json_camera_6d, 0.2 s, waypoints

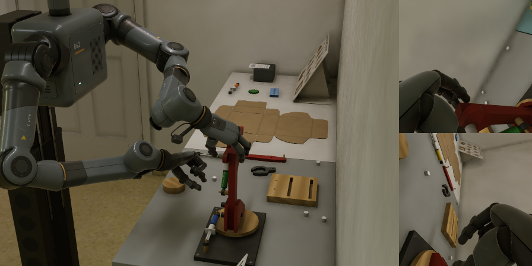R 4 148 1552, 69 71 13, 46 -57 68, 13, tips 17 26 123, 25 67 125, 6 44 75, -13 40 67. L 80 60 1417, 17 60 78, -96 -8 27, 61, tips 17 -8 124, 27 -85 125, 6 -85 125, -13 -40 64. Base. Camera 907, -1 -91 -41
{"right": {"position": [0.004, 0.148, 1.552], "rotation": [-0.558, 0.410, 0.722, 0.458, -0.573, 0.680], "gripper": 0.013, "thumb": [0.017, 0.026, 0.123], "index": [0.025, 0.067, 0.125], "middle": [0.006, 0.044, 0.075], "ring": [-0.013, 0.040, 0.067]}, "left": {"position": [0.080, 0.060, 1.417], "rotation": [-0.223, 0.793, -0.566, -0.960, -0.079, 0.268], "gripper": 0.061, "thumb": [0.017, -0.008, 0.124], "index": [0.027, -0.085, 0.125], "middle": [0.006, -0.085, 0.125], "ring": [-0.013, -0.040, 0.064]}, "base": [0.000, 0.000, 0.000]}

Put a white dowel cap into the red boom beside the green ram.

{"right": {"position": [0.004, 0.148, 1.552], "rotation": [-0.558, 0.410, 0.722, 0.458, -0.573, 0.680], "gripper": 0.013, "thumb": [0.017, 0.026, 0.123], "index": [0.026, 0.067, 0.125], "middle": [0.006, 0.044, 0.075], "ring": [-0.013, 0.040, 0.067]}, "left": {"position": [0.080, 0.060, 1.417], "rotation": [-0.223, 0.793, -0.566, -0.960, -0.079, 0.268], "gripper": 0.062, "thumb": [0.017, -0.007, 0.124], "index": [0.027, -0.086, 0.125], "middle": [0.006, -0.086, 0.125], "ring": [-0.013, -0.040, 0.066]}, "base": [0.000, 0.000, 0.000]}
